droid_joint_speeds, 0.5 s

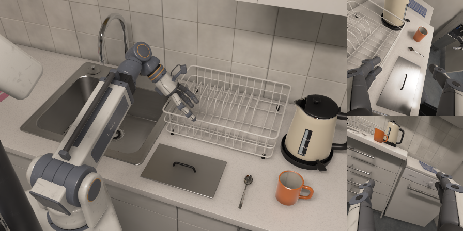R joints 55 65 228 82 -99 -51, 555 -479 -6, 69 72 -7, 67 -60 43, 126, tips 0 -75 146, 12 74 147, -12 74 147. L joints 44 105 18 47 -98 37, 484 340 224, 52 -50 -70, -43 -85 30, 102, tips 0 60 146, 12 -59 147, -12 -59 147. Torso joints 683. Camera 84 -494 1028, 28 69 -67, 92 -39 -3

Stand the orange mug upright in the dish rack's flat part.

[0.00, 0.00, 0.000, 0.00, 0.00, 0.00, 0.00, 0.000, 0.000, 0.000, 0.000, 0.000, 0.000, 0.000, 0.000, 0.000, -0.58, -0.03, -0.001, -0.21, 0.41, 0.33, 0.19, 0.000, 0.000, 0.000, 0.000, 0.000, 0.000, 0.000, 0.000, 0.000, 0.000]
